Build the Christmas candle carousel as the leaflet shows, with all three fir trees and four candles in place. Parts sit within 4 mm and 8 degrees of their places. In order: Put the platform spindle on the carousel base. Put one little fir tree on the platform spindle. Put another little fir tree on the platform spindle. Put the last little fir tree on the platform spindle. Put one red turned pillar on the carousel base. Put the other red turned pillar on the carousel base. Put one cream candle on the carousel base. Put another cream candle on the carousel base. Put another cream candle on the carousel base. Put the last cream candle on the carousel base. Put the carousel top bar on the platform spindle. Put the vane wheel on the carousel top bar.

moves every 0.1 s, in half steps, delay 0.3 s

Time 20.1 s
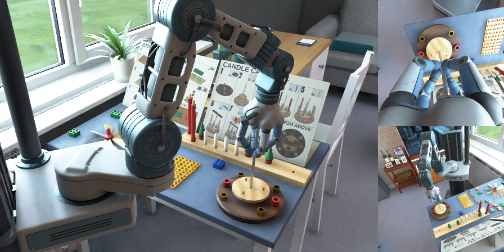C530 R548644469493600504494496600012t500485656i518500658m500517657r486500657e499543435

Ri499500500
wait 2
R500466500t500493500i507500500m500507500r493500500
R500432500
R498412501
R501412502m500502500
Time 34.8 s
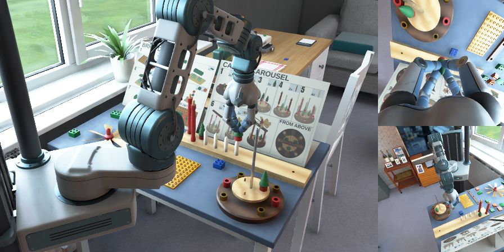C530 R539644501501600504449497586009t500488656i515500657m500517657r486500656e499546453

R475466401504516501500i485501492m499481490r514501492
R481472401504520501500i485501492m499481489r514501492
R490482402504522501500i485502492m499481489r514502492
R503502417504522501500i485502492m499481489r514502492
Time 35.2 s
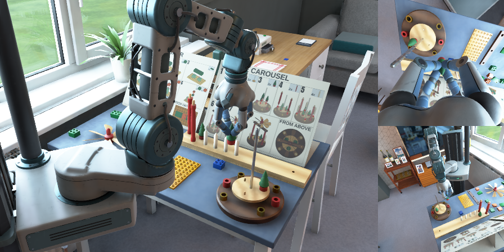C530 R532636482501600507459495591009t500488656i515500656m500517657r486500656e487540433

R514522439504524501500t500509496i488502494m498484491r511502494
R526548464504524501500t500507496i490502495m498485492r510502495
R534570483504526501500t500507497i491502496m498486493r509502496
R539584498504526499500t500508496i490502495m498485492r510502495
